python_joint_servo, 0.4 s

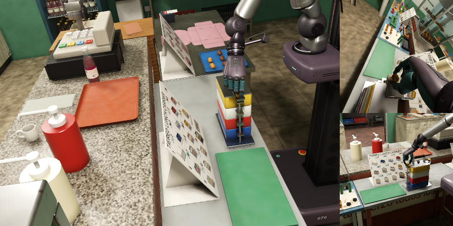R joints 0 24 31 108 32 29 -74, 439 282 249, 0 0 -100, 27 96 0, 9, tips 9 29 124, 20 63 125, 7 43 71, -10 40 64, -21 40 57. Torso joints 757. Base. Camera 688 1254 872, 1 -83 -56, -99 7 -13
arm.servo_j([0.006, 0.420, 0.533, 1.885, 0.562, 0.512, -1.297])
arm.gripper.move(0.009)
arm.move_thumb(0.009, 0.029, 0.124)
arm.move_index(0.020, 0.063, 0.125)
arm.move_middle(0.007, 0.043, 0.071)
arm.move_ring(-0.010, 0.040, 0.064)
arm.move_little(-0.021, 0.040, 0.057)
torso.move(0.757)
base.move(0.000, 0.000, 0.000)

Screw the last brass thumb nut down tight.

arm.servo_j([0.005, 0.418, 0.532, 1.885, 0.562, 0.511, -1.294])
arm.gripper.move(0.016)
arm.move_thumb(0.017, 0.023, 0.124)
arm.move_index(0.015, 0.068, 0.125)
